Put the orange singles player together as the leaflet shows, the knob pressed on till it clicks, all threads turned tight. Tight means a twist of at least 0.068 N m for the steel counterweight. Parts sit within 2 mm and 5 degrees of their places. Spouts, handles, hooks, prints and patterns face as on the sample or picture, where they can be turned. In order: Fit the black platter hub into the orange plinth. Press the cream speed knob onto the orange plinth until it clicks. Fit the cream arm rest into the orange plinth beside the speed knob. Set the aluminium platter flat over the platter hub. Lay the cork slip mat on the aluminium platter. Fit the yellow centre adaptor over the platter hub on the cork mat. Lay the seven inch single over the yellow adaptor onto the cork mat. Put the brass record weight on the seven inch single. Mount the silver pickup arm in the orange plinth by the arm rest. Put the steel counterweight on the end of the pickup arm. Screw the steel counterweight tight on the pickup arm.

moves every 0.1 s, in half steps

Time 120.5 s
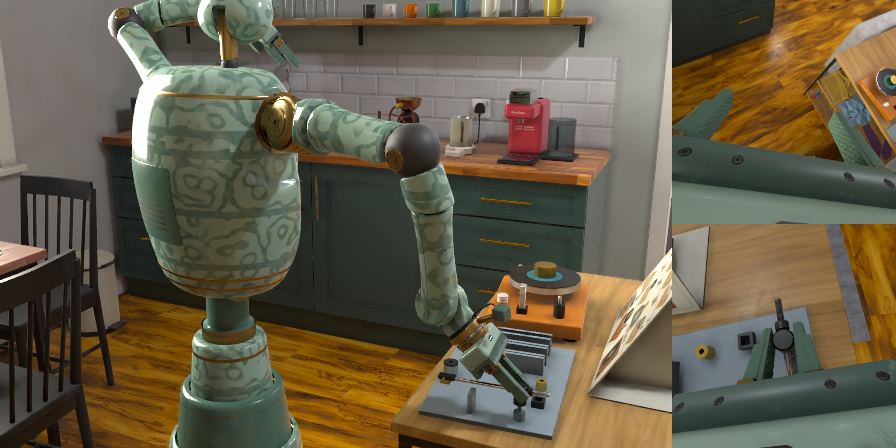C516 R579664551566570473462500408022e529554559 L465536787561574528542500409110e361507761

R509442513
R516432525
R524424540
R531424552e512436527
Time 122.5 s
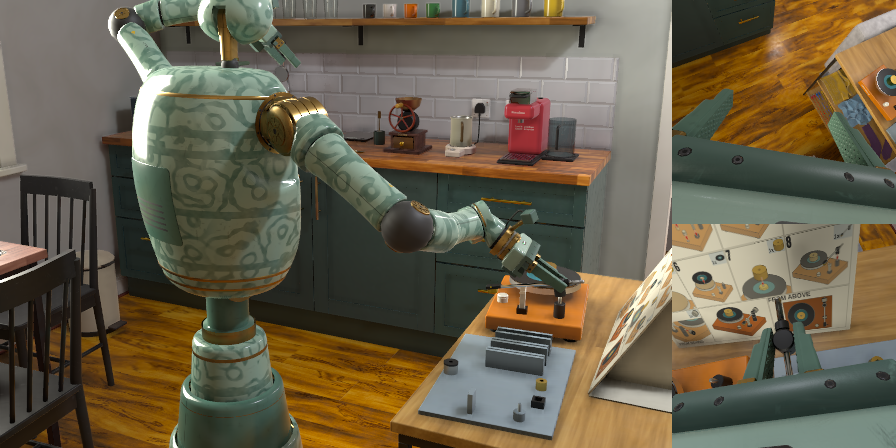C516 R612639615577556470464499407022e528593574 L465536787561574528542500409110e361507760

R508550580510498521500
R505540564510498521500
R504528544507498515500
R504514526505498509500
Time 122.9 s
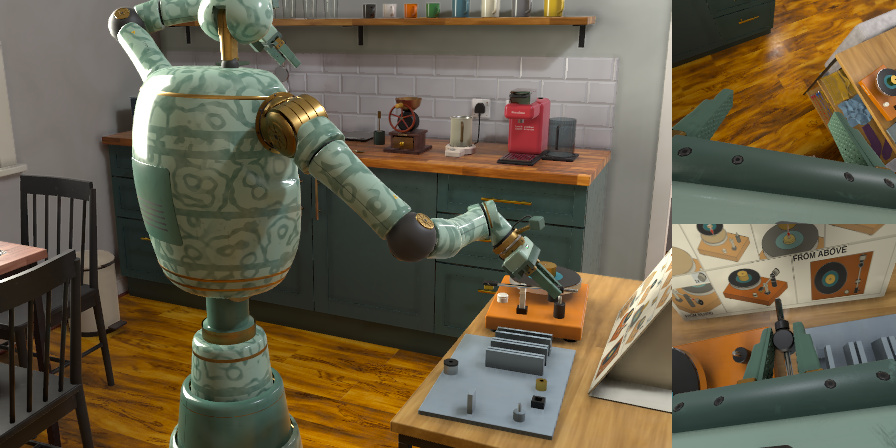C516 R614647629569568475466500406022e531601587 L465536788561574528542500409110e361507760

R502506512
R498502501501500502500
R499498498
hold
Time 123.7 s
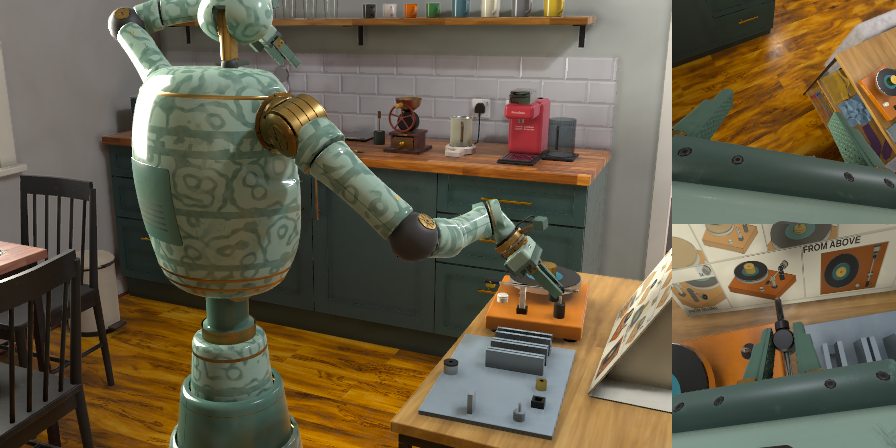C516 R616649634567570476466500406022e533602592 L465536787561574528542500409110e361507761

R534502555499500498500
R530504553
R523504543
R512504524500500500500
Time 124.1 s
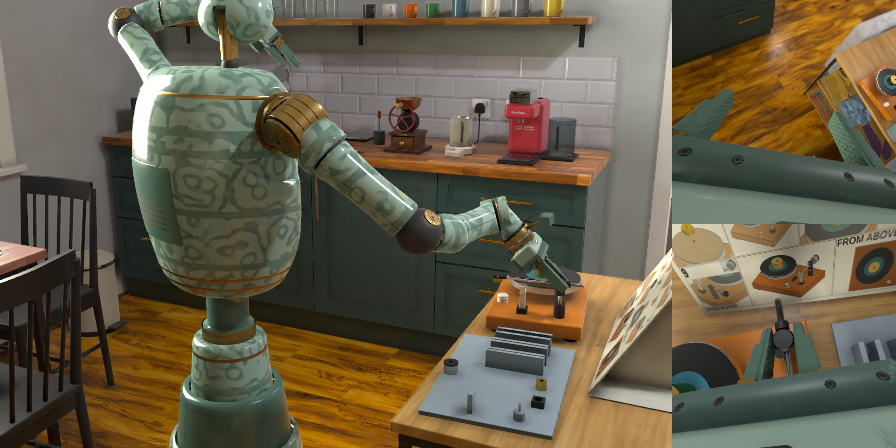C516 R622650645568569475466499406022e537603605 L465536788561574528542500409110e361507760

R505504509
hold
hold
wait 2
R497498497
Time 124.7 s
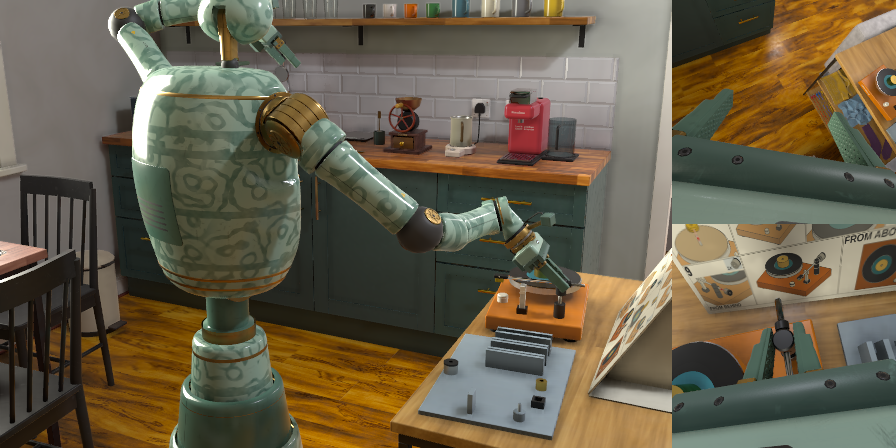C516 R623650646567569475466499406022e537603607 L465536787561574528542500409110e361507761

R496500498
R497502500
R499504498
R499508498
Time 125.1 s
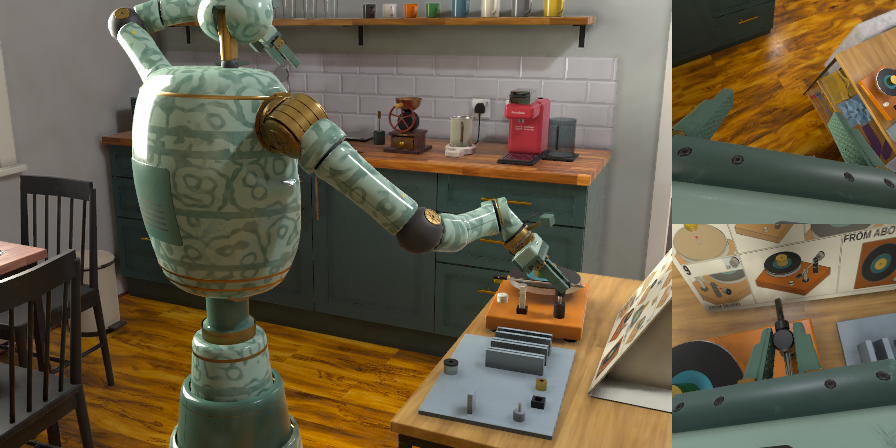C516 R623651646567569475466499406022e537603607 L465536787561574528542500409110e361507761

R500510500
R500508500
R500512500
R500500500
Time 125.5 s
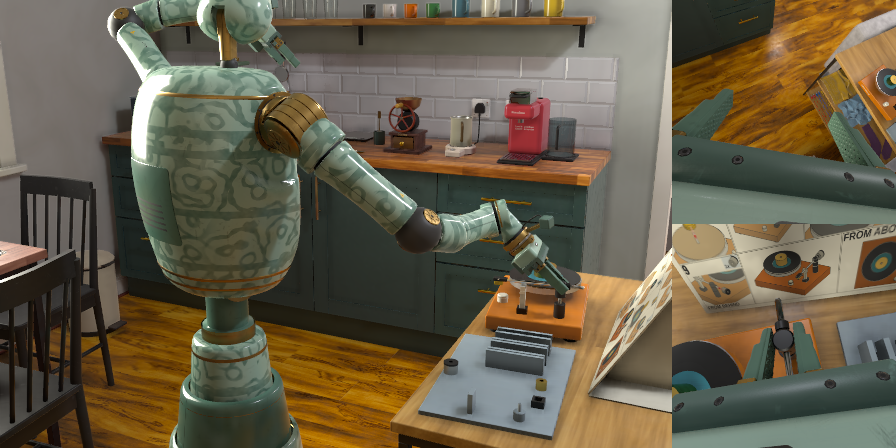C516 R623651646568569475466500406022e537604607 L465536787561574528542500409110e361507761

hold
hold
hold
hold
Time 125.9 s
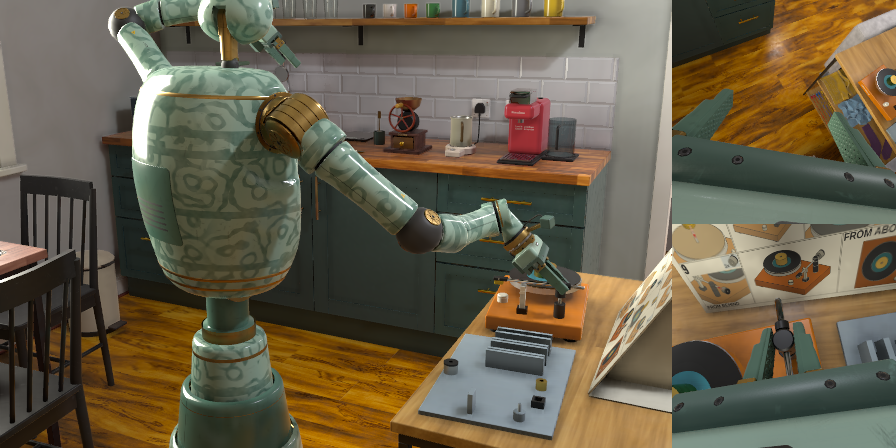C516 R623651646567569475466499406022e537603607 L465536787561574528542500409110e361507761

hold
R500494500
R500490500
hold
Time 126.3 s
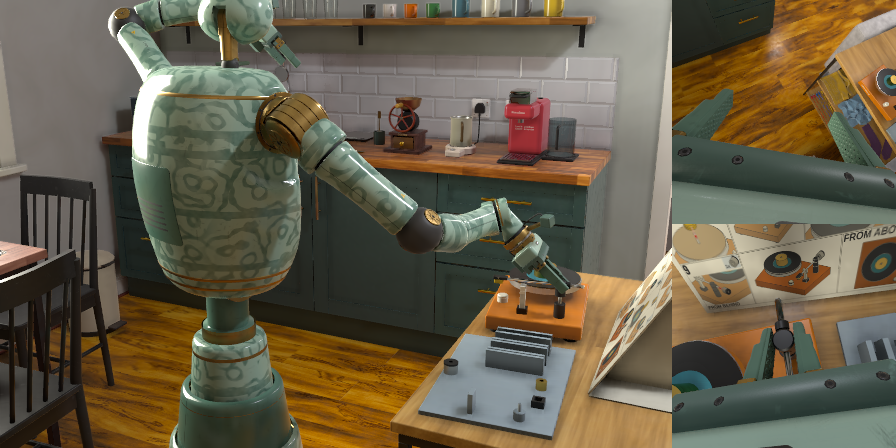C516 R623651646567570475466499406022e537603607 L465536787561574528542500409110e361507761

hold
hold
hold
R499496498
R497496500502500499500
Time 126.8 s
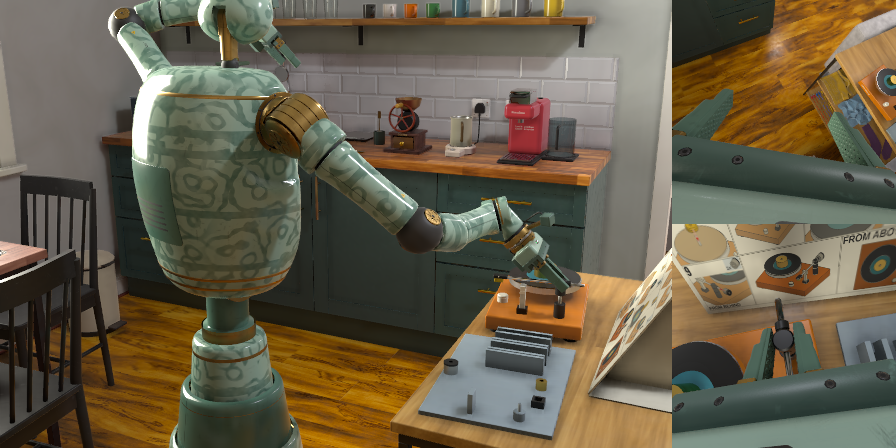C516 R623650646568569475466500406022e537603606 L465536787561574528542500409110e361507761

hold
R500502500
R500506500
R500508500
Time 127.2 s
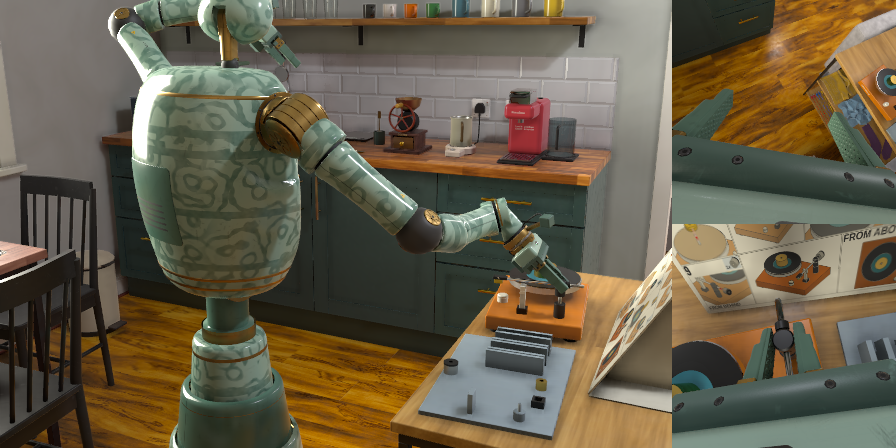C516 R622651646568569475466500406022e537603606 L465536787561574528542500409110e361507761

R499508498
R499508498
R499512498
R499516498
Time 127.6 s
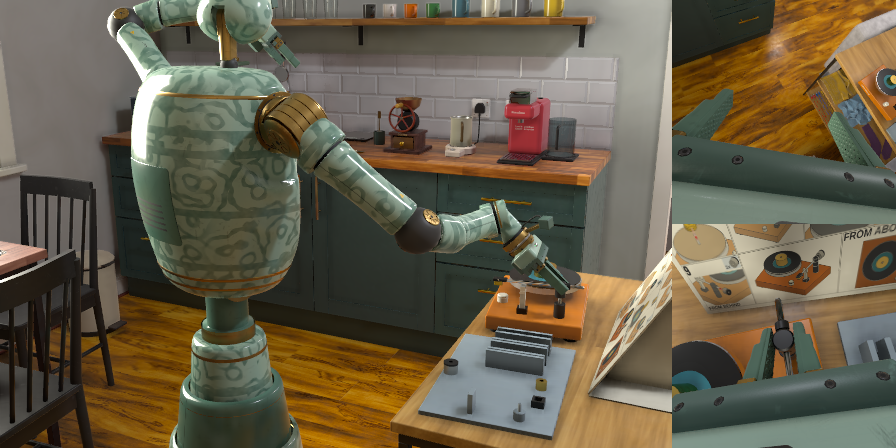C516 R622651646569568475466501406022e537604606 L465536787561574528542500409110e361507761

R500500500
hold
hold
hold
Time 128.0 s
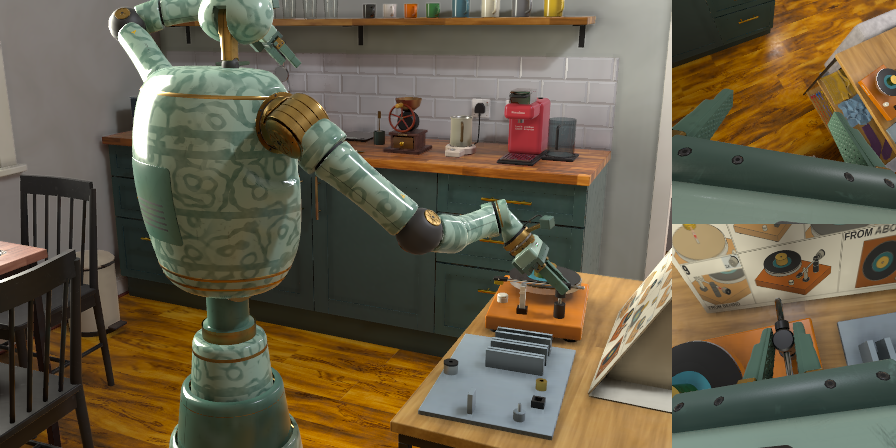C516 R623651646568569475466500406022e537604606 L465536787561574528542500409110e361507761

hold
hold
hold
R497500500
R497502500500500503500
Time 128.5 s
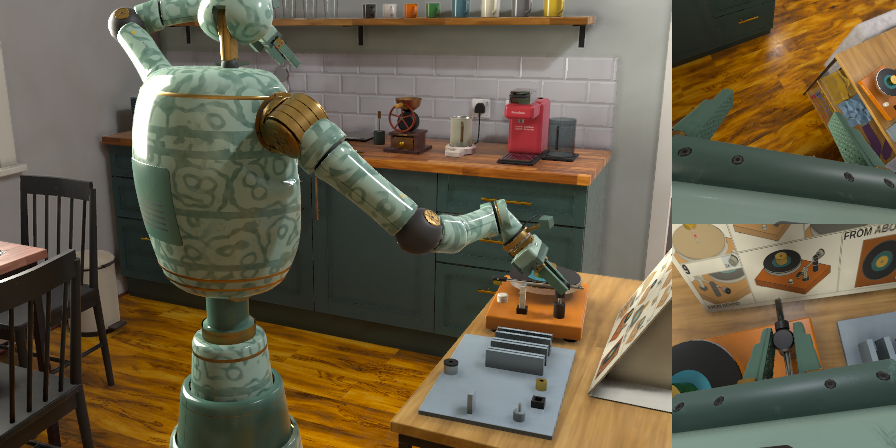C516 R622651646568569475466500406022e537604606 L465536787561574528542500409110e361507761

R499506498
R499508498
R499514498
R499518498
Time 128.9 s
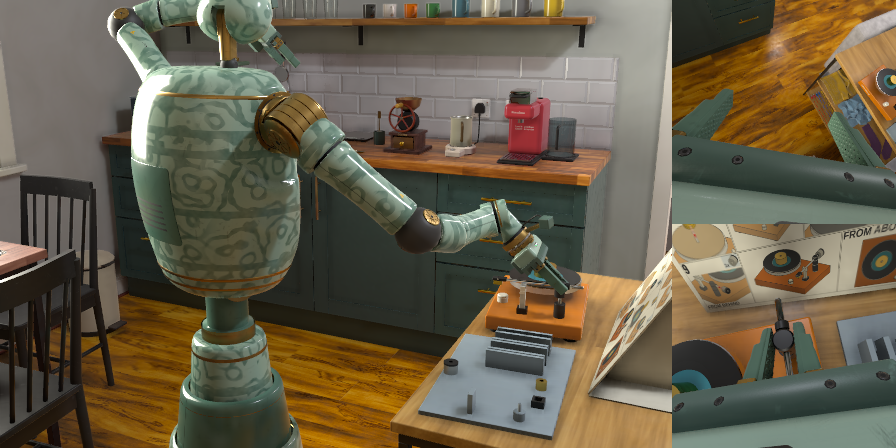C516 R622651646568569475466500406022e537604607 L465536787561574528542500409110e361507761

R500500500
R500500500500500503500
hold
R499500498
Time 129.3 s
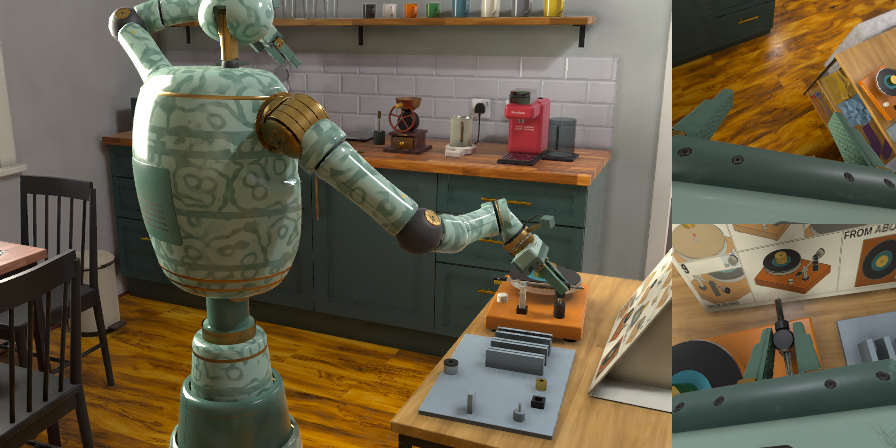C516 R622651646567570475466500406022e537604607 L465536787561574528542500409110e361507761

hold
hold
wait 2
R500502497
R500506497
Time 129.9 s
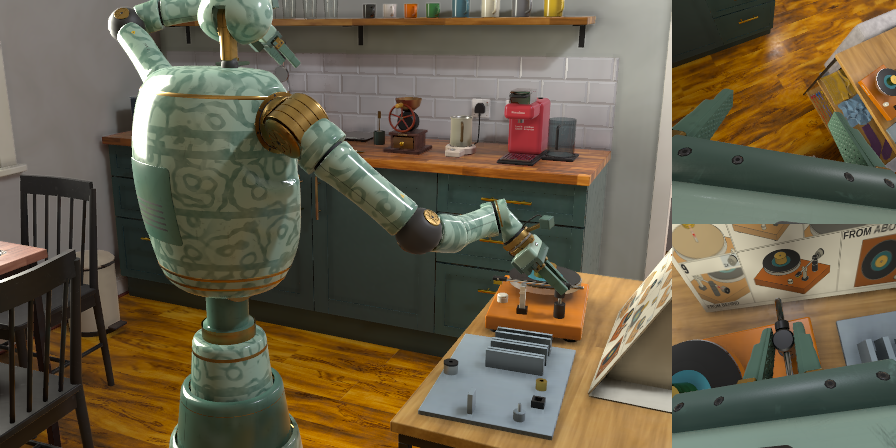C516 R622651646567570475466500406022e537604606 L465536787561574528542500409110e361507761

R500510500
R500514500
R500518500500498503500
R502502499500500500500
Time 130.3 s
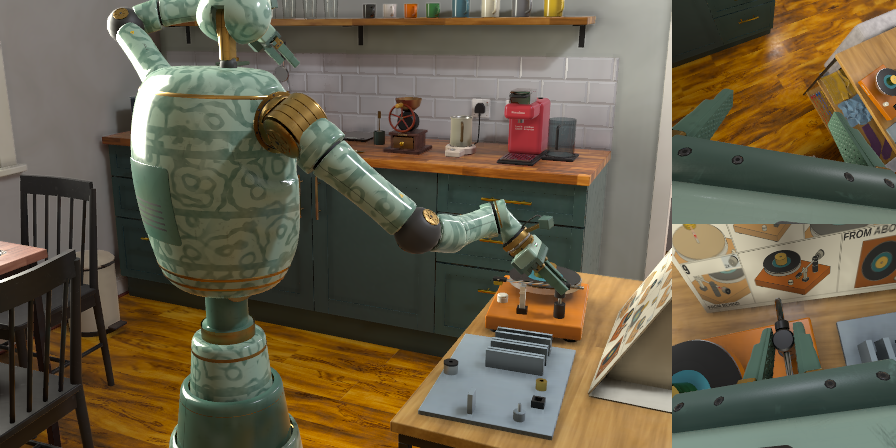C516 R622651646568569476466500406022e537604607 L465536787561574528542500409110e361507761

R500502500500500503500
R502502499500500503500
hold
hold
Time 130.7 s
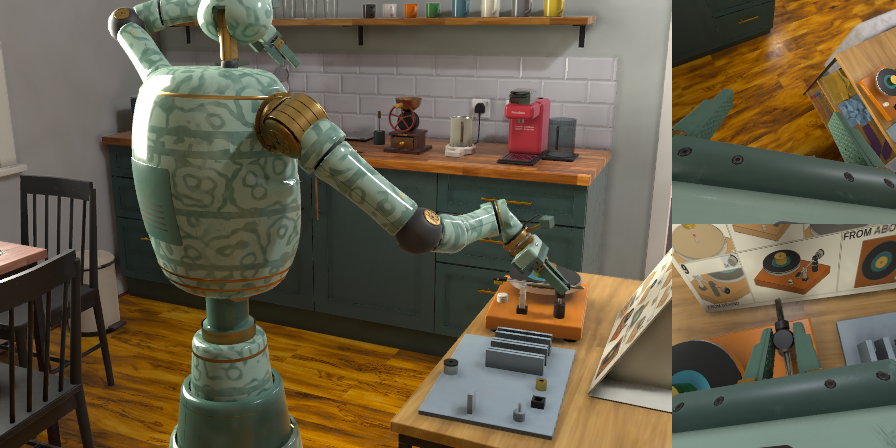C516 R622651646568569475466500406022e537604606 L465536787561574528542500409110e361507761

R500502500
hold
R500502500501500502500
hold
R500506500
R498510501
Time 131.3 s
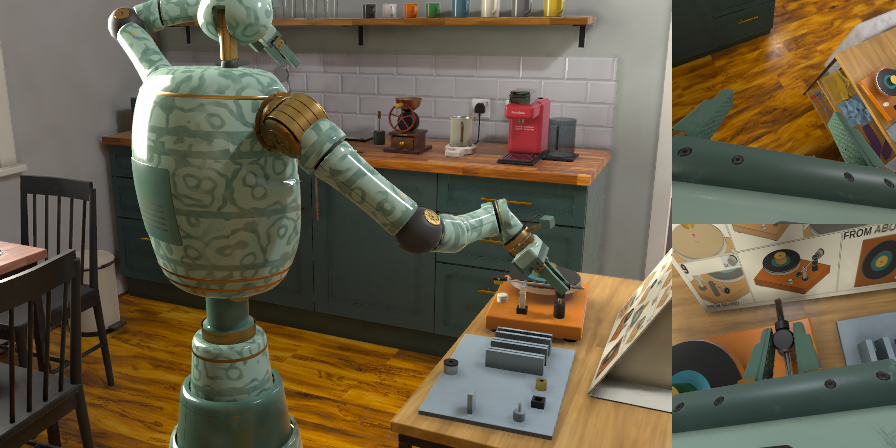C516 R622651646567570476466500406022e537603606 L465536787561574528542500409110e361507761

R498514501
R498518501500498503500
R503502500500500500500
R500502500500500503500
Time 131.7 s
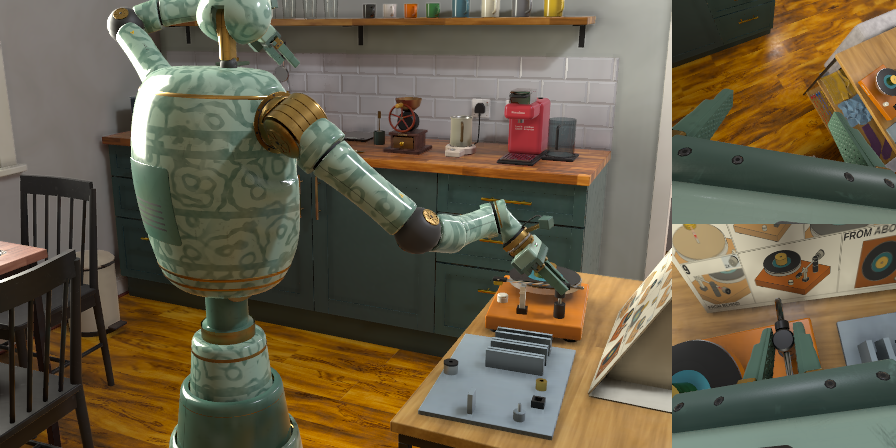C516 R622651646568569475466500406022e537604606 L465536787561574528542500409110e361507761

hold
hold
hold
hold
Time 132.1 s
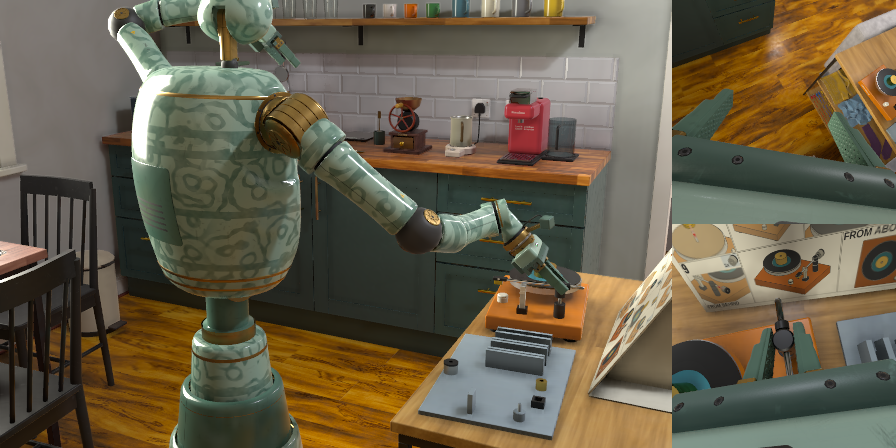C516 R622651646567570475466500406022e537604606 L465536787561574528542500409110e361507761

hold
R500502500501500502500
hold
R498504501
R498508501500500503500
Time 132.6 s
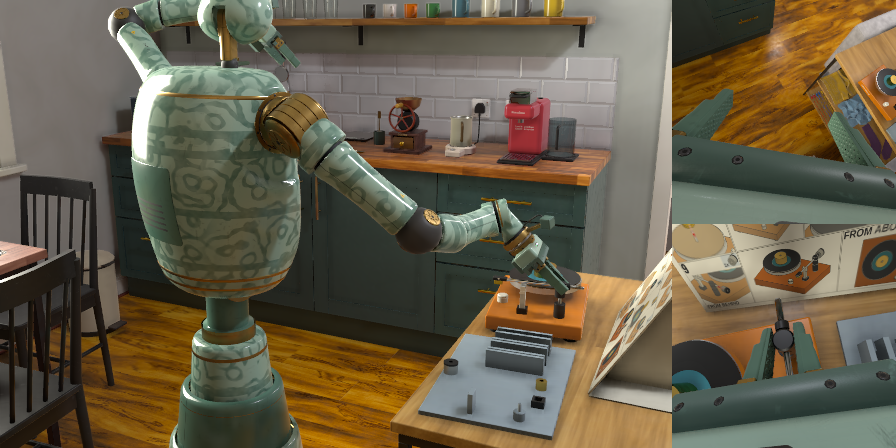C516 R622651646567570476466500406022e537603606 L465536787561574528542500409110e361507761

R498512501
R500516500
R500522500
R503502500500500500500
